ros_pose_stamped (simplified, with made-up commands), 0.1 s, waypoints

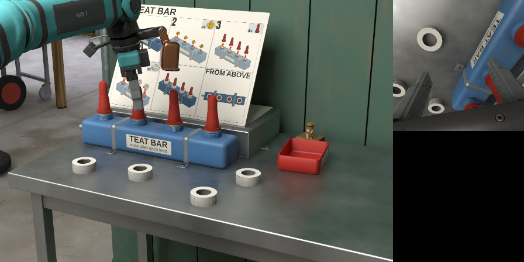R 603 65 168, 10 -11 -99, 75 66 0, 74. Camera -518 -839 583, 79 52 -32, 55 -84 -1
pose: {position: {x: 0.6026, y: 0.0647, z: 0.1685}, orientation: {x: 0.412, y: 0.908, z: -0.029, w: 0.069}}
gripper: {position: 0.0745}

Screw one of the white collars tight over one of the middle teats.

pose: {position: {x: 0.5554, y: 0.0276, z: 0.0836}, orientation: {x: 0.120, y: 0.986, z: -0.011, w: 0.112}}
